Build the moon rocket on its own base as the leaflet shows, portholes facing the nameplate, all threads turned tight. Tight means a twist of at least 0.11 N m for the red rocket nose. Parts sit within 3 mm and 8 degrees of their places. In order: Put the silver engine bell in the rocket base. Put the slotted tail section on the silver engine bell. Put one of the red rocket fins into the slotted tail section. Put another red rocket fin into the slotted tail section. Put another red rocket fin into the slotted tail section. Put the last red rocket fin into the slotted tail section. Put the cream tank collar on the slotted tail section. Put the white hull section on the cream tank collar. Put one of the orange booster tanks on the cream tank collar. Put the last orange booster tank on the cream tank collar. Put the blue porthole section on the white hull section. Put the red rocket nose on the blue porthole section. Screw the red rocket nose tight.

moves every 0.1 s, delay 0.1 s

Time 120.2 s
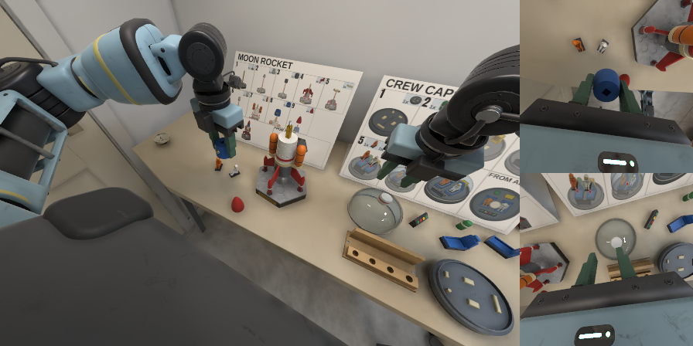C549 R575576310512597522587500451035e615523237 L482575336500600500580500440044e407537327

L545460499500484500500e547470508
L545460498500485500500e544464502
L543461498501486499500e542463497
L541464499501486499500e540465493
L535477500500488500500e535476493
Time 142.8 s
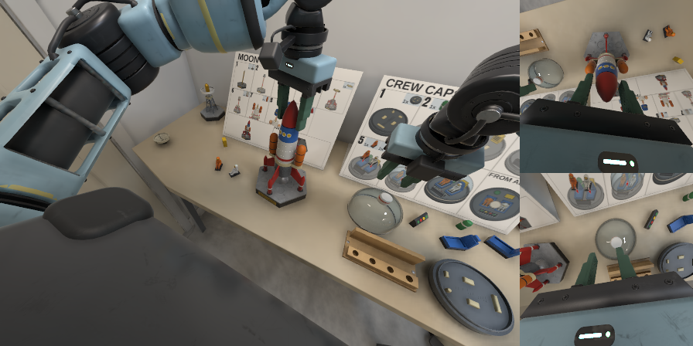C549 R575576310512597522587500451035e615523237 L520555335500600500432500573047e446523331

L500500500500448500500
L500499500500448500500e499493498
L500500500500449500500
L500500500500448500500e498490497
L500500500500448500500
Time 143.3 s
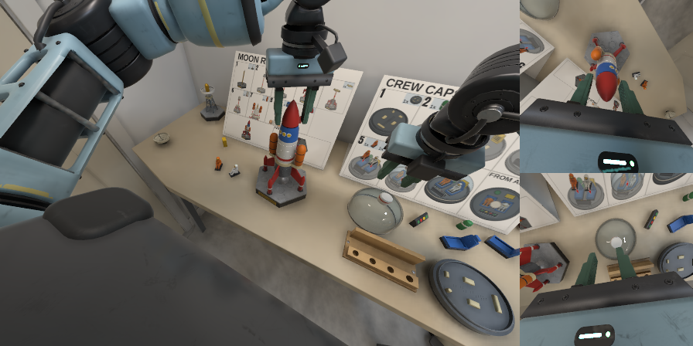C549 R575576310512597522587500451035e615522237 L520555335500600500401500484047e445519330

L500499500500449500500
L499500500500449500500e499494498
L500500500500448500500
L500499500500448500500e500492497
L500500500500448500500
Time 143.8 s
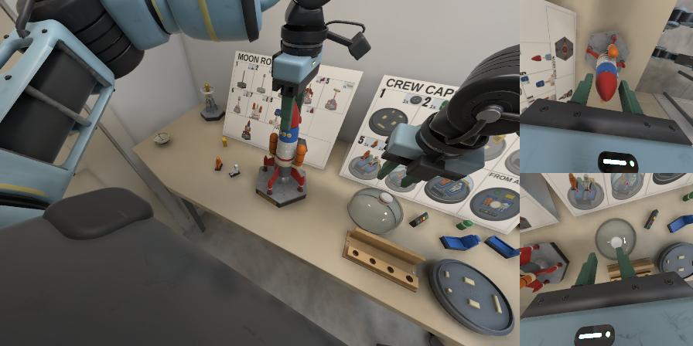C549 R575576310512597522587500451035e615522237 L520554335500600500451501413047e444515329

L500499500500449500500e499490496
L500500500500449500500
L500499500500448500500e500490496
L500500500500448500500
L500499500500449500500e499490495
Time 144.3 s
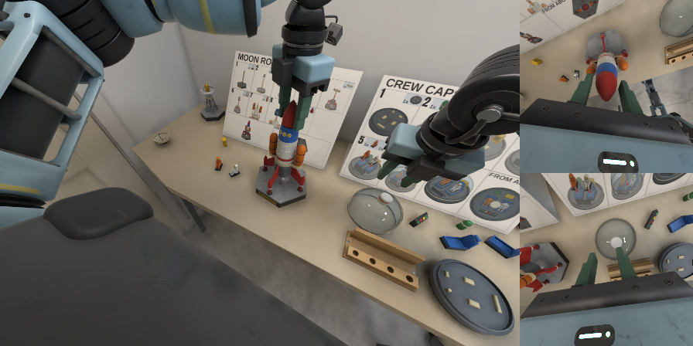C549 R575576310512597522587500451035e615523237 L520554335500600500554500416047e444510327

L500500500500449500500
L500499500500448500500e500490495
L500500500500448500500
L500500500500449500500e500489494
L500500500500449500500
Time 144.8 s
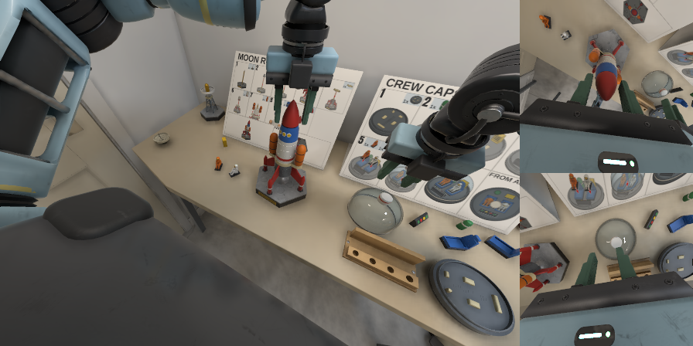C549 R575576310512597522587500451035e615522237 L520554335500600500600500499047e444505324

L500499500500450500500
L500500500500466500500
L500500500500487500500
Le499496498
L500500500500500500483
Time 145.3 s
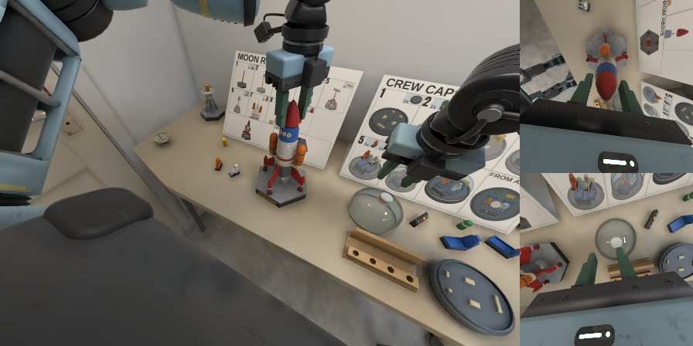C549 R575576310512597522587500451035e615522237 L520554335500600499583501556047e444501322

hold
hold
hold
L500500500500501500500
L500500500500518500500e498513507
L500500500500539500500
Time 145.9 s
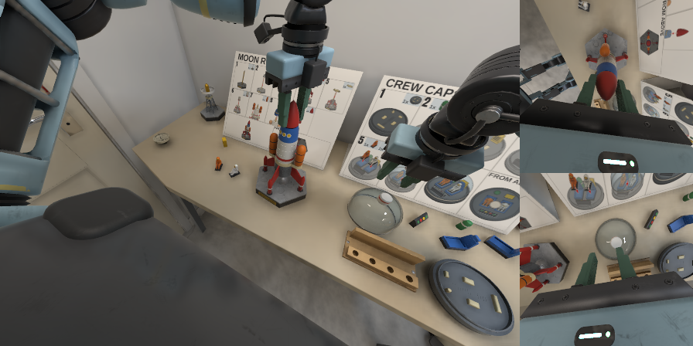C549 R575576310512597522587500451035e615523237 L520554335500600500583500555036e444500322

L500500500500549499500
L500500500500552499500
L500500500500552500500e500508504
L500500500500552500500
L500500500499552500500
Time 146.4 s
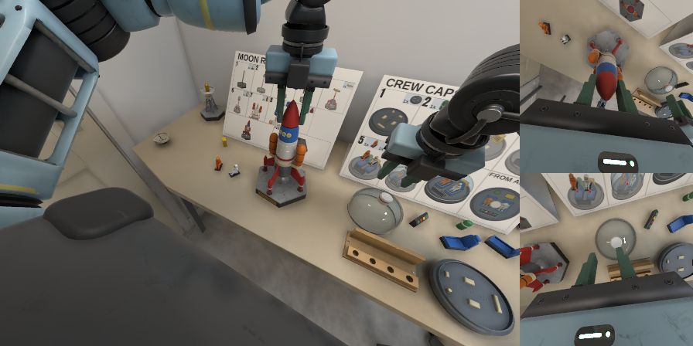C549 R575576310512597522587500451035e615522237 L520554335500600500596500471036e443508326

L500500500499551500500e500505502
L500500500500551500500
L500500500500552500500e500505502
L500500500500552500500
L500500500499552500500e500507503
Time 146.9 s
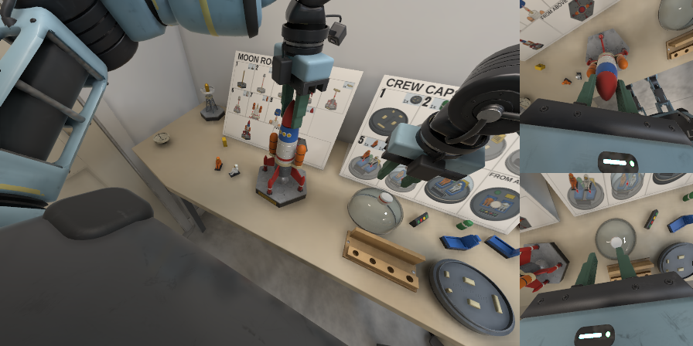C549 R575576310512597522587500451035e615522237 L520554335500600500529500404036e444511327

L500500500499552500500
L500500500500552500500
L500500500500552500500e501506502
L500500500499551500500
L500500500499551500500
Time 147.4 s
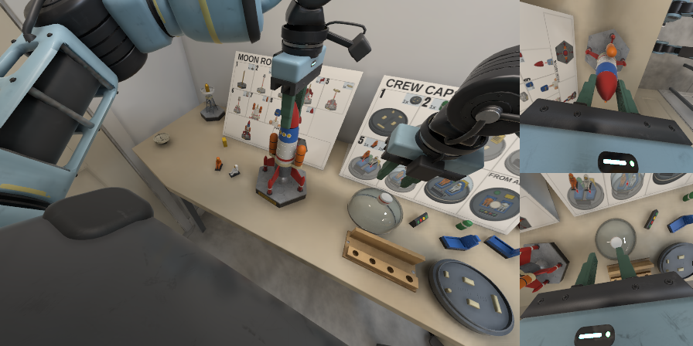C549 R575576310512597522587500451035e615523237 L520554335500600500443500418035e444516329

L500500500500552500500e502506502
L500500500500552500500
L500500500500552500500
L500500500500552500500e503506502
L500500500500552500500e501500500
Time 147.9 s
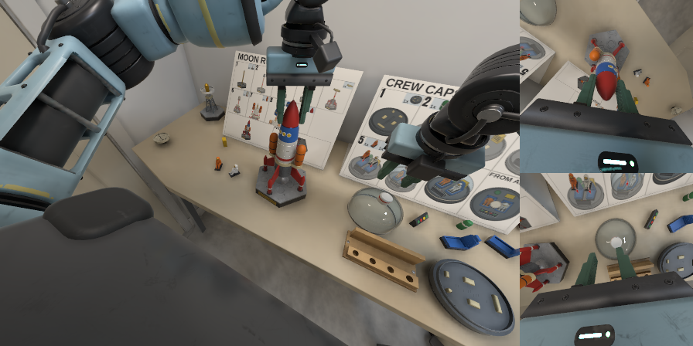C549 R575576310512597522587500451035e615522237 L519554335500600500401500512035e445520330

L500500500500552500500e500500500
L500500500500551500500
L500500500500552500500e501504501
L500500500500551500500
L500500500500534500500
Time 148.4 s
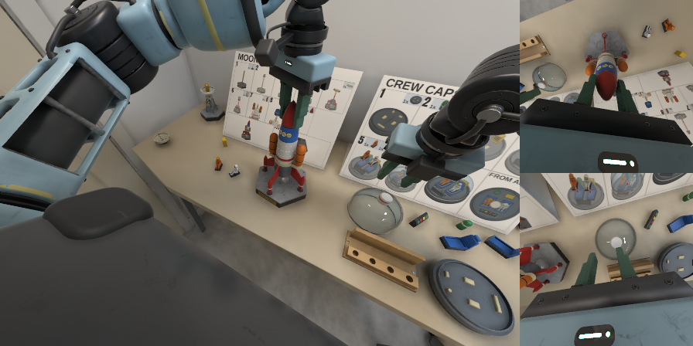C549 R575576310512597522587500451035e615522237 L520554335500600500455500589035e445522331

L500500500500513500500
hold
hold
L500500500500500500511
hold
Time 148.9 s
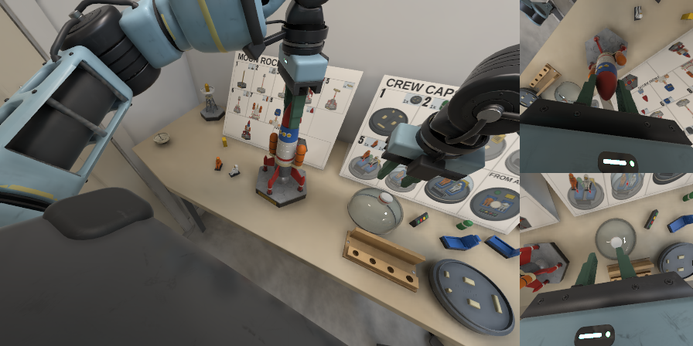C549 R575576310512597522587500451035e615522237 L520554335500600500484500599035e446523331

hold
hold
L500500500500491500500
L500500500500471500500e498496499
L500500500500455500500
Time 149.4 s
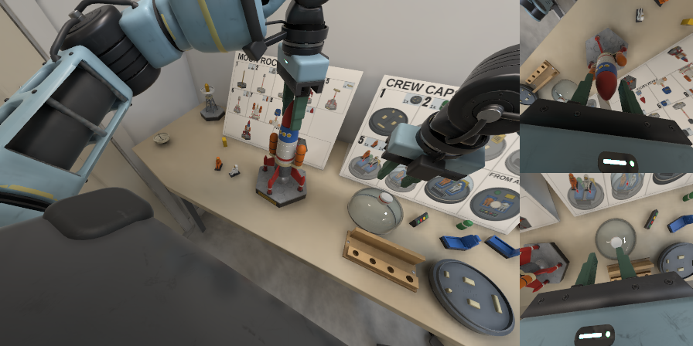C549 R575576310512597522587500451035e615522237 L520554335500600500479500598046e446523331

L500500500500450500500e499492498
L500501500500449500500
L500500500500449500500
L500500500500449500500e499493498
L500499500500448500500
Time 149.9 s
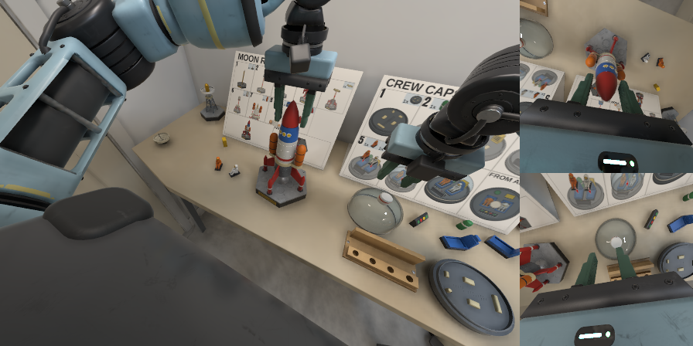C549 R575576310512597522587500451035e615522237 L520554335500600500406500533047e445520330

L500500500500448500500e499493498
L500500500500449500500
L500500500500449500500e499491497
L500500500500448500500
L500500500500448500500
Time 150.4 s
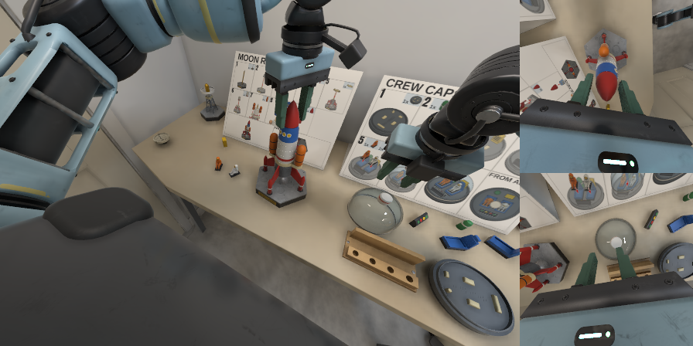C549 R575576310512597522587500451035e615522237 L520554335500600500420500440047e444516329

L500500500500449500500e499492497
L500500500500449500500
L500499500500448500500e499490496
L500500500500448500500
L500500500500449500500e499491496
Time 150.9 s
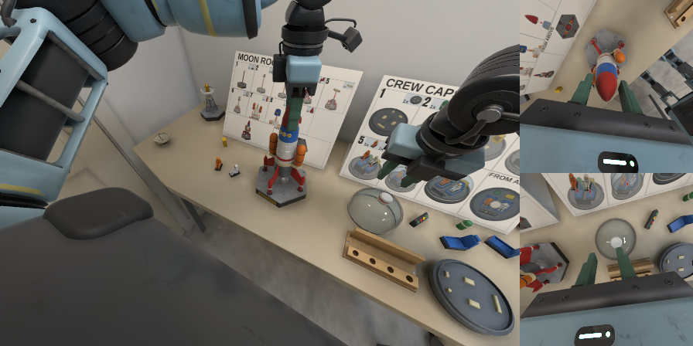C549 R575576310512597522587500451035e615522237 L520554335500600500496500400047e444511327

L500501500500449500500
L500500500500449500500e501489495
L500500500500448500500
L500499500500448500500
L500500500500448500500e500490495
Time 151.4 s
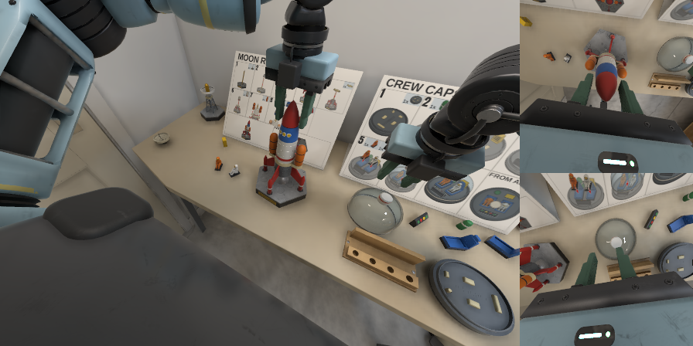C549 R575576310512597522587500451035e615522237 L520554335500600500587500450047e443506325

L500500500500449500500
L500500500500449500500e500488493
L499500500500448500500
L499499500501456500500
L500500500500477500500
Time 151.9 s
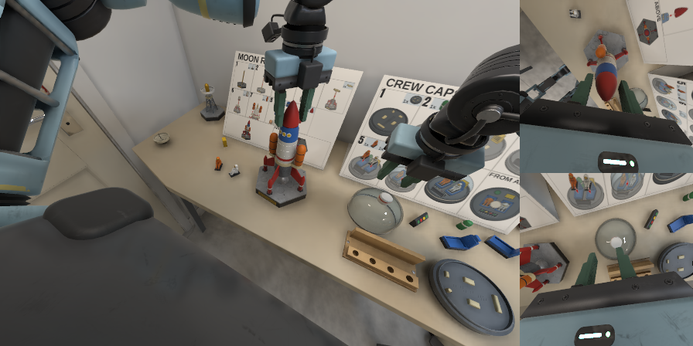C549 R575576310512597522587500451035e615522237 L520554335500600500593500536047e444501322

hold
hold
L500500500500500500484
hold
hold
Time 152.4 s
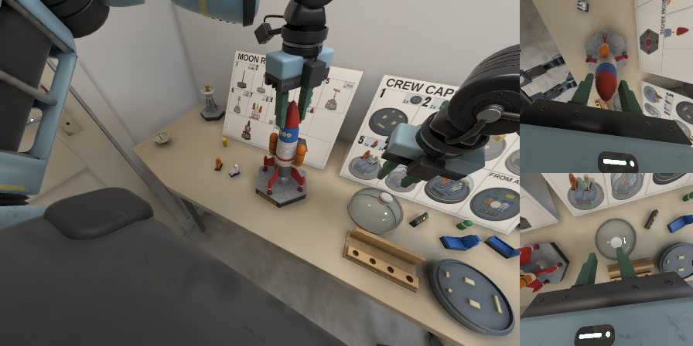C549 R575576310512597522587500451035e615522237 L520554335500600500584500554038e444500321

hold
L500500500500509500500
L500500500500529500500e499513508
L500500500500545500500
L500500500500550500500
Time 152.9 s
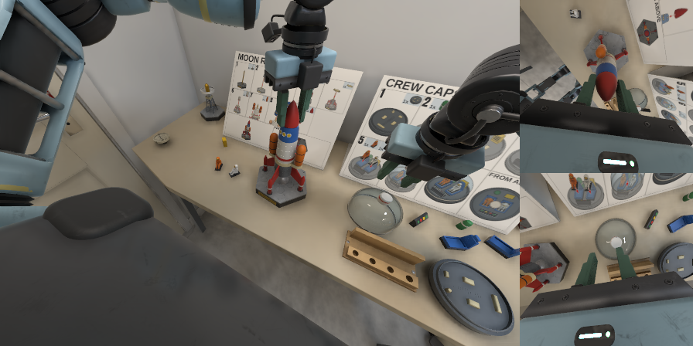C549 R575576310512597522587500451035e615523237 L520554335500600500596500527036e444502323

L500500500500551500500
L500500500500552500500e500509504
L500500500499552500500
L500500500499551500500e500509504
L500500500500551500500
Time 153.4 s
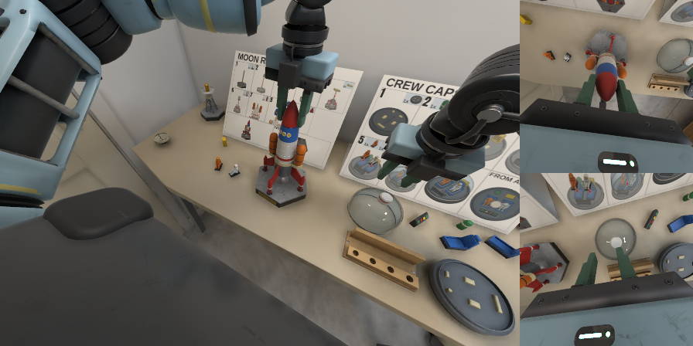C549 R575576310512597522587500451035e615522237 L520554335500600500576500435036e443509326

L500500500500552499500e498502501
L500500500500552500500
L500500500500551500500
L500500500500551500500e501507503
L500500500500552500500
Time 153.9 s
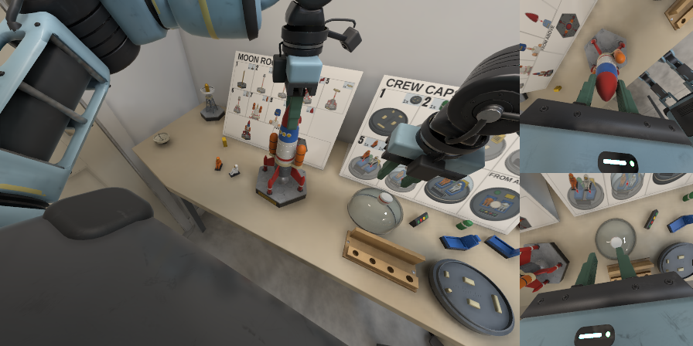C549 R575576310512597522587500451035e615522237 L520554335500600500498500400036e444513328

L500500500500552500500
L500500500500551500500e500506502
L500500500500551500500
L500500500500552500500
L500500500500552500500e502506502
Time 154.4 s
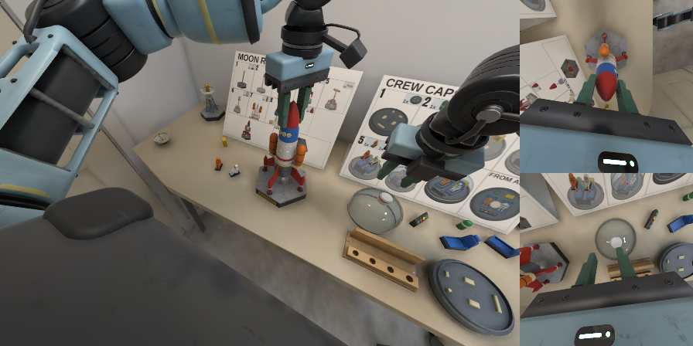C549 R575576310512597522587500451035e615523237 L520554335500600500411501455036e444516329

L500500500500551500500
L500500500500551500500
L500500500500551500500e504506502
L501500500500552500500
L501500500500552500500e502504501
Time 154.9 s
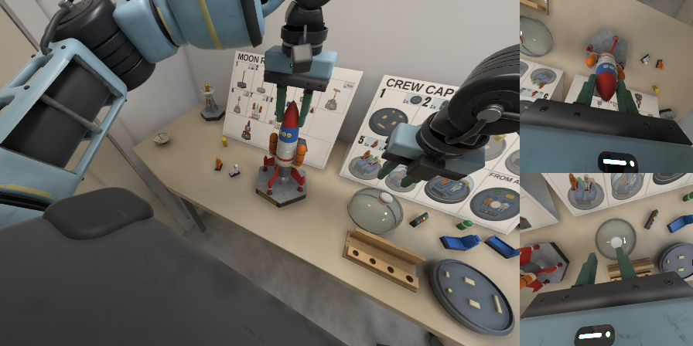C549 R575576310512597522587500451035e615522237 L520555335500600500413500549036e445521330

L501500500500552500500
L501500500500552500500
L501500500500543500500e501505501
L501500500500523500500
hold
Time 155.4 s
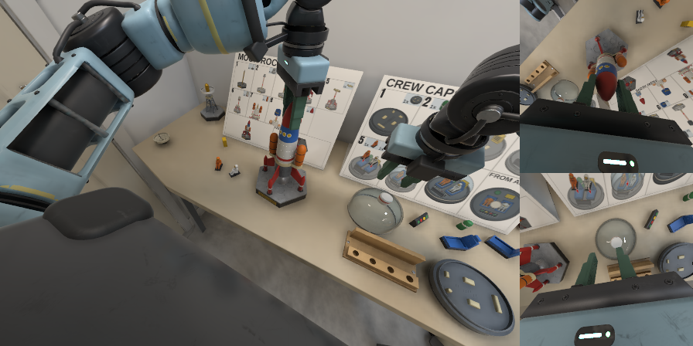C549 R575576310512597522587500451035e615522237 L519555335500600500482500598036e446524331

hold
L501500500500500499511
hold
hold
hold
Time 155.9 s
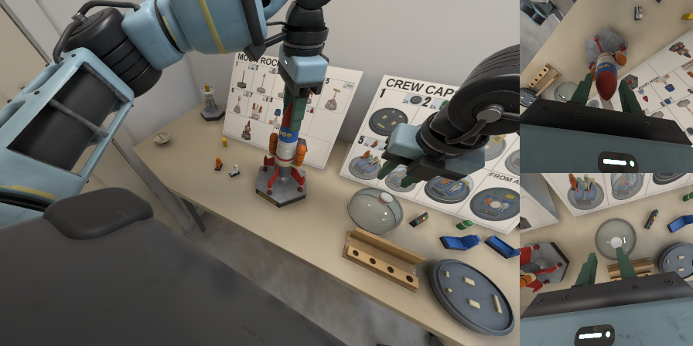C549 R575576310512597522587500451035e615522237 L520555335500600500484500599047e446524331

L500500500500498500500
L500500500500482500500
L500500500500462500500e499495499
L499500500500452500500e496488497
L499500500500449500500e495482495
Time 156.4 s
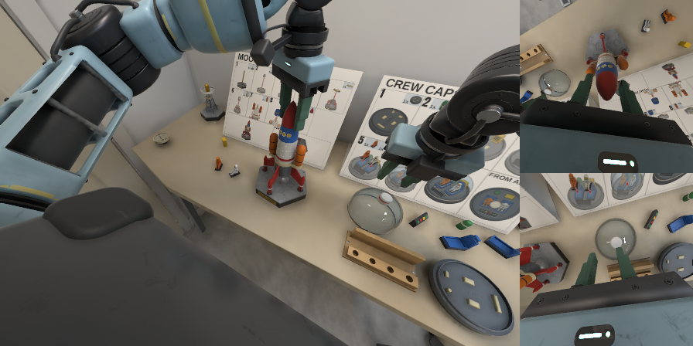C549 R575576310512597522587500451035e615523237 L520555335500600500448500586047e446523331

L499500500500449500500
L500499500500449500500e498490497
L500501500500449500500
L500500500500449500500e498491497
L500500500500449501500
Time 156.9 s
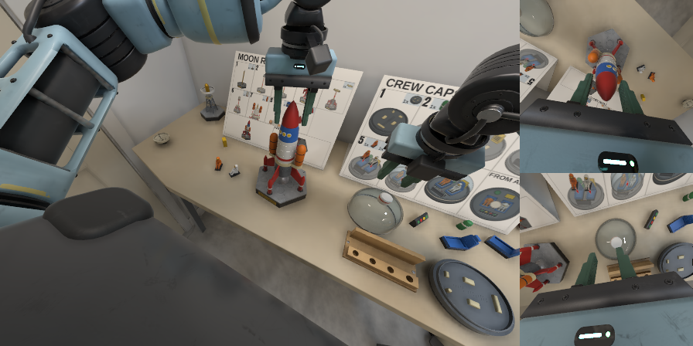C549 R575576310512597522587500451035e615522237 L519555335500600500400500505047e444516329

L501499500500449500500
L500500499500449500500e499492497
L499500500500449500500
L500500500500449500500e499491496
L500500500500449500500
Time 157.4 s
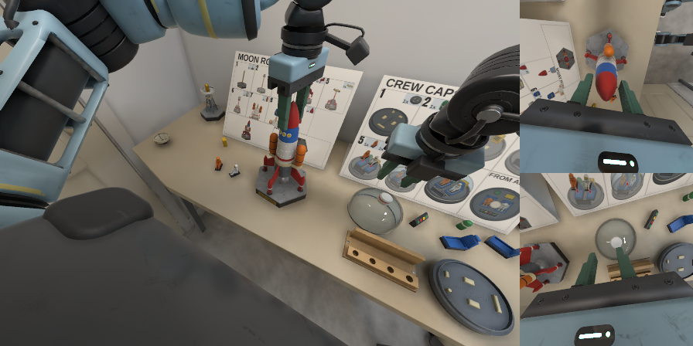C549 R575576310512597522587500451035e615522237 L520555335500600500440500420047e443512328

L500500500500449500500
L500500500500450500500
L500500500500450500500
L500500500500449500500e500491496
L500500500500449500500
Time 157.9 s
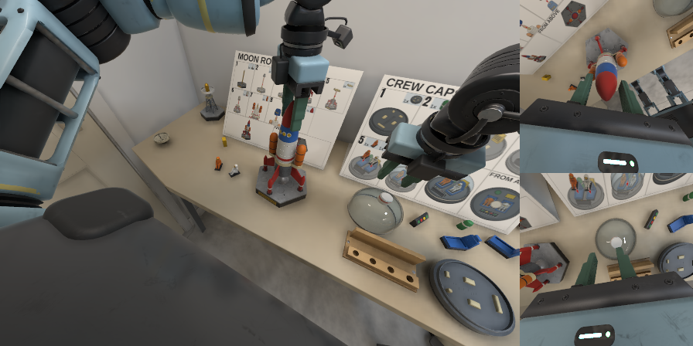C549 R575576310512597522587500451035e615522237 L520554334500600500522500402047e443508326

L500499500500449500500
L500500500500449500500e501490495
L500500500500449500500
L500500500500449500500
L500500500500449500500
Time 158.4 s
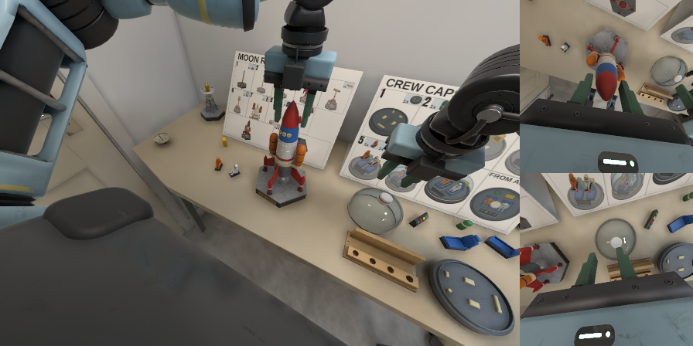C549 R575576310512597522587500451035e615522237 L520555335500600500596500473047e443503323

L500500500500449500500e500500500
L500500500500451500500
L499500501500467500500
L500499500500487500500
L500500500500497500500
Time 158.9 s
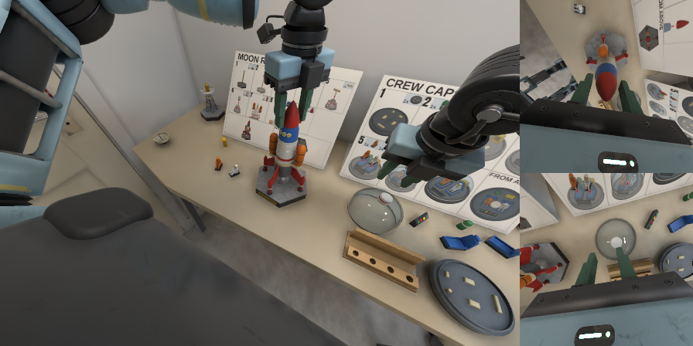C549 R575576310512597522587500451035e615522237 L520554335500600500588500547047e443502322

L500501500500500500483
hold
L500500500
hold
L500500500500501500500
L500500500500518500500
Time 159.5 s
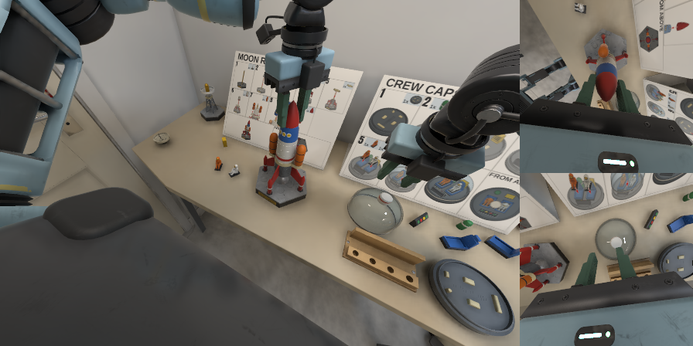C549 R575576310512597522587500451035e615522237 L520555335500600500587500549037e443502323

L500500500500539500500
L500500500500549500500e500509505
L500500499500551500500
L500500499500551500500
L500500499500552500500e500509504
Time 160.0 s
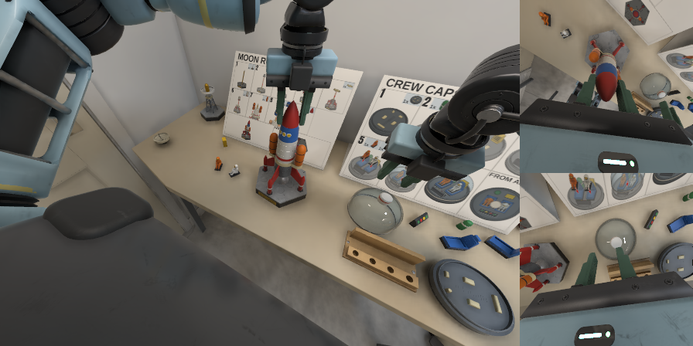C549 R575576310512597522587500451035e615522237 L520555335500600500599500484037e443506325

L500500500499552500500
L500500500499551500500e501508504
L500500500500551500500
L500500500500552500500
L500500500500552500500e500508503
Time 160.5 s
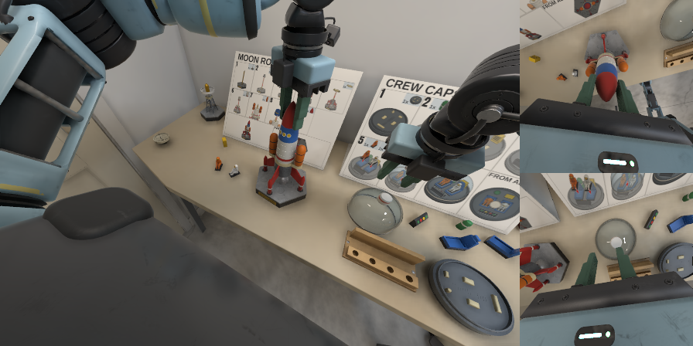C549 R575576310512597522587500451035e615522237 L520555335500600500541500409037e444511327

L500500500500552500500
L500500500500551500500
L500500500500551500500e500506502
L500500500500552500500
L500500500500552500500
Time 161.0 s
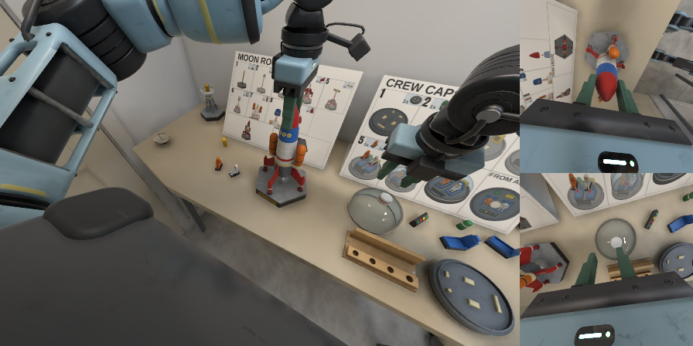C549 R575576310512597522587500451035e615522237 L520555335500600500446500416037e444516329

L500500500499551500500e501506502
L500500500499551500500
L500500500500552500500
L500500500500552500500e501504501
L500500500500543500500
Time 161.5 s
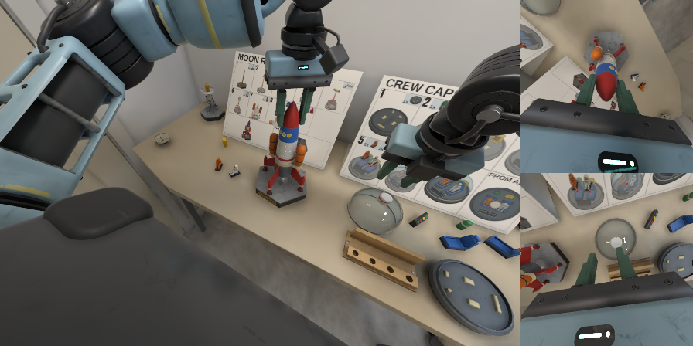C549 R575576310512597522587500451035e615523237 L520555335500600500401500488037e445520330

L500500500500533500500
L500500500500529500500
L500500500500528500500e500500500
L500500500500527500500e497493498
L500500500500526500500
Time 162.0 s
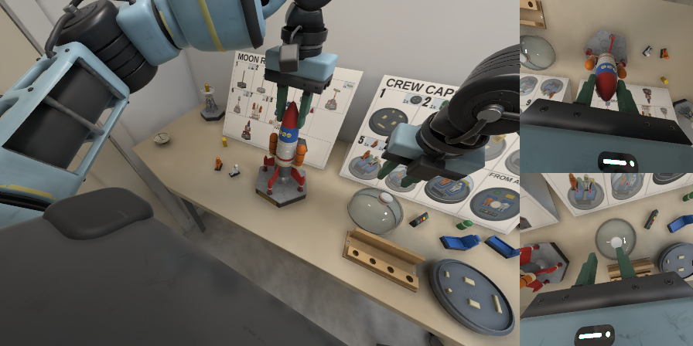C549 R575576310512597522587500451035e615522237 L519555335500600499421500561037e445521331

L500500500500518500500
hold
L500500500500502500500
hold
hold
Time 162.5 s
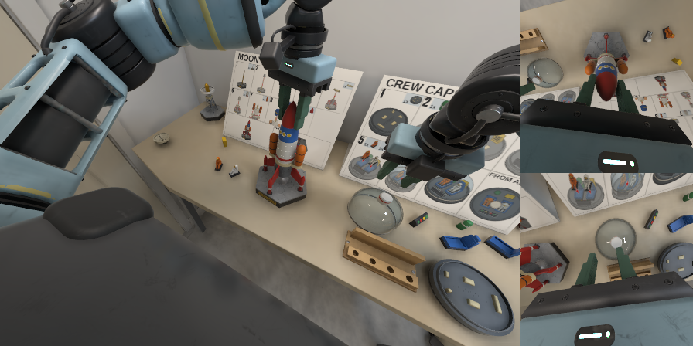C549 R575576310512597522587500451035e615522237 L519555335500600500439500579036e445521330

L500500500500505500500
L500500500500511500500e499497499
L500500500500509500500
L500500500500504500500
hold
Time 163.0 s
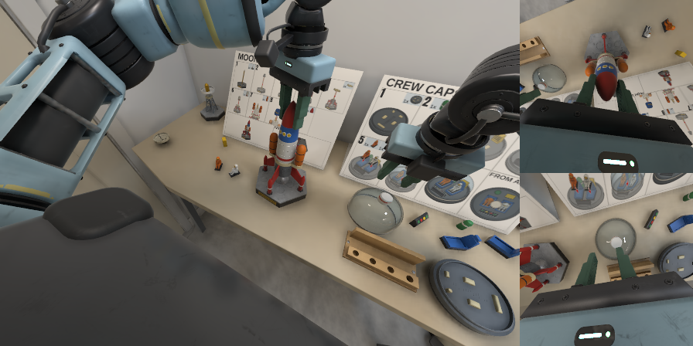C549 R575576310512597522587500451035e615522237 L519555335500600500447500585036e445520330

hold
L500500500500506500500
L500500500500511500500
L500500500500509500500
hold
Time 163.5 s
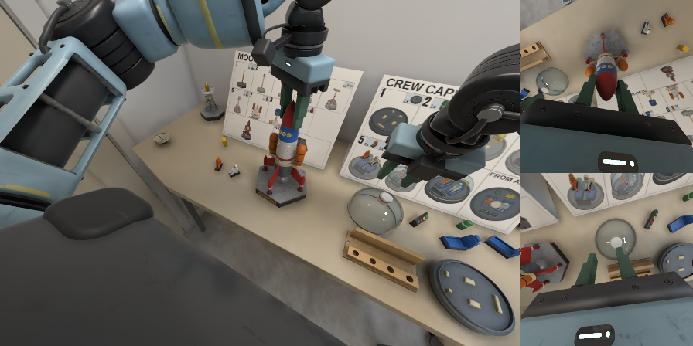C549 R575576310512597522587500451035e615522237 L520555335500600500455500589036e445520330

hold
L500500500500501500520
hold
hold
hold
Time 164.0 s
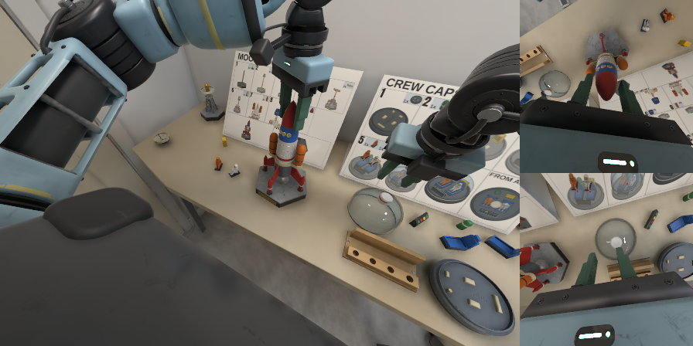C549 R575576310512597522587500451035e615522237 L520555335500600500458500591047e445520330

L500498500
L500487500
L498473500500498500500
L493462499499491501500e499474491
L486460499498482503514e495468488
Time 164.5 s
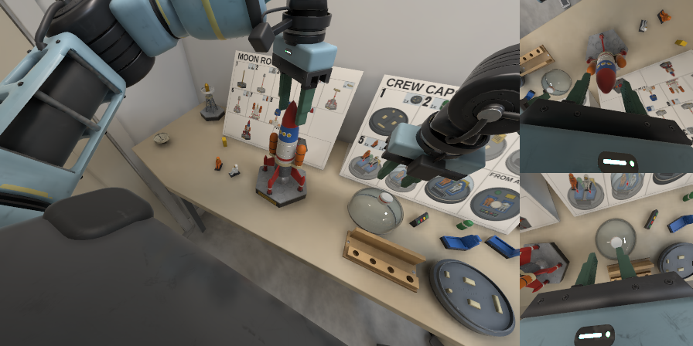C549 R575576310512597522587500451035e615522237 L519551335500600500458500591056e446518329

L478473499498473504500e489478492
L473490498497467504500e481492497
L472502499495465504500e476499499
L472506498494465504500
L473506497495465503500
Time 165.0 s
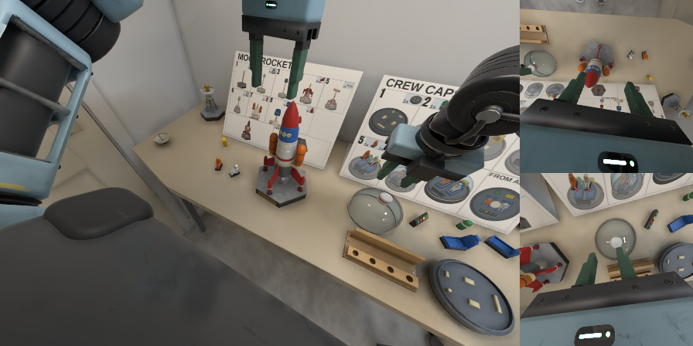C549 R575576310512597522587500451035e615523237 L507538334495600493418500557070e438509326

L473506497495465502500
L474507498494465501500e467504496
L474507498494465500500
L477506498494468500500
L480505498495472499500
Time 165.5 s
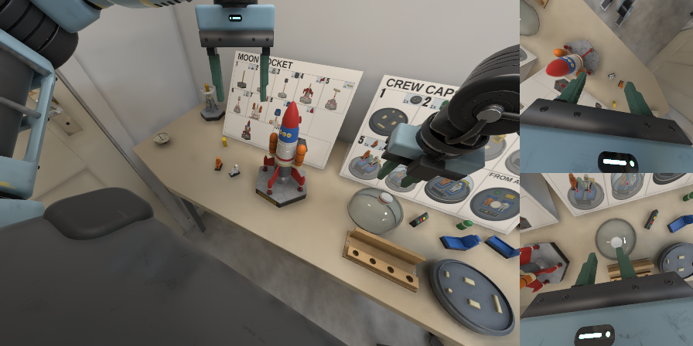C549 R575576310512597522587500451035e615522237 L493541333502598481400501494070e420512325

L484504499496478499500
L489502500497485500500
L495501500499492500500
L499501500
hold
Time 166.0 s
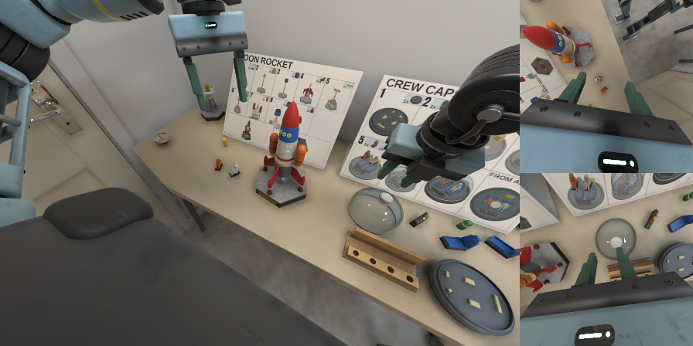C549 R575576310512597522587500451035e615522237 L485543332511597477409500458070e410516323

hold
hold
hold
hold
hold
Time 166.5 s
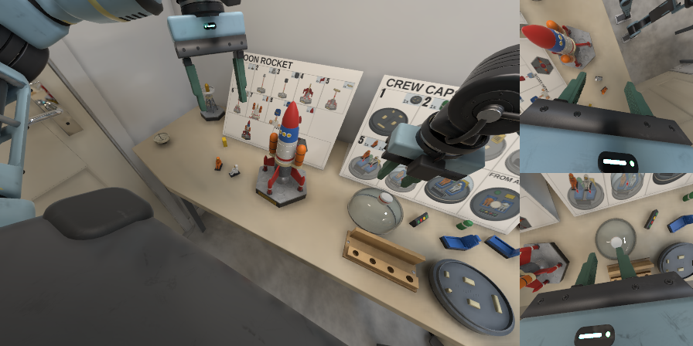C549 R575576310512597522587500451035e615522237 L485543332511597477409501458070e409516323

hold
hold
hold
hold
hold
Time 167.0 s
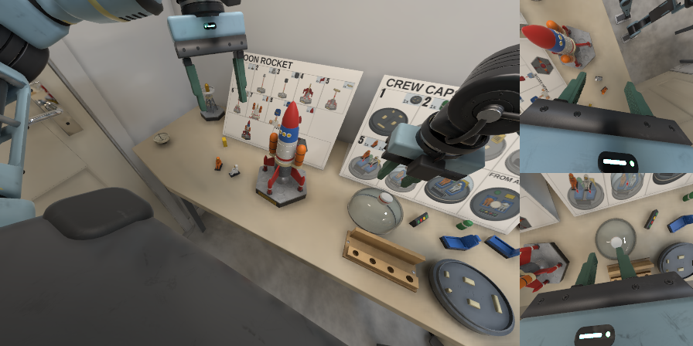C549 R575576310512597522587500451035e615522237 L485543332511597477409501458070e409516323

done
